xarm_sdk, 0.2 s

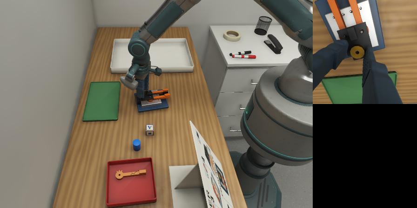R 616 182 69, 1 0 -100, -8 100 0, 33. Base. Camera 282 788 736, 27 -63 -73, -91 -42 3
arm.set_servo_cartesian([615.9, 182.2, 68.7, 179.8, 0.6, -175.2])
arm.set_gripper_position(312)
base.move(0.0, 0.0, 0.0)

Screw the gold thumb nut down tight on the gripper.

arm.set_servo_cartesian([608.9, 180.0, 67.7, 180.1, 0.4, -143.1])
